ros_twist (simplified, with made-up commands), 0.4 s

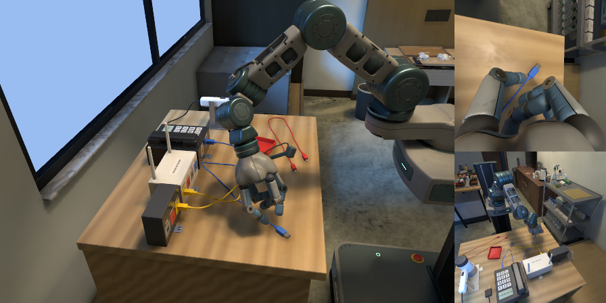R 514 265 41, -37 33 -86, 67 74 0, 25, tips 0 -24 157, -16 0 127, 0 20 157, 23 0 96. Camera 493 912 638, 16 -83 -54, -99 -17 -3

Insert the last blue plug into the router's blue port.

twist: {linear: {x: -0.001, y: 0.002, z: -0.003}, angular: {x: 0.00, y: 0.00, z: 0.01}}
gripper: {position: 0.026}
thumb: {thumb_x: 0.000, thumb_y: 0.000, thumb_z: 0.000}
index: {index_x: 0.000, index_y: 0.000, index_z: 0.000}
middle: {middle_x: 0.000, middle_y: 0.000, middle_z: 0.000}
ring: {ring_x: 0.000, ring_y: 0.000, ring_z: 0.000}
